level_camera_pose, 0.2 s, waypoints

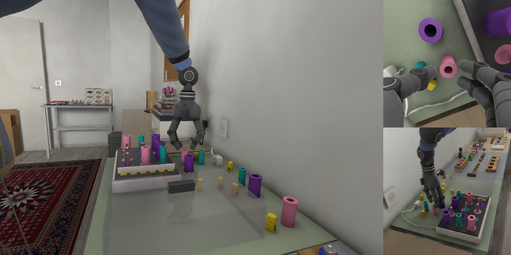R -15 216 782, 0 100 0, -98 0 21, 34, tips 0 -29 176, 15 28 178, -15 27 178. Base. Camera 301, 1 18 98, 100 -4 0
R496554445500600500402500521034t500500500i500500500m500500500 B500500500

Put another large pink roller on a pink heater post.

R496558445500600500402500521034t500499500
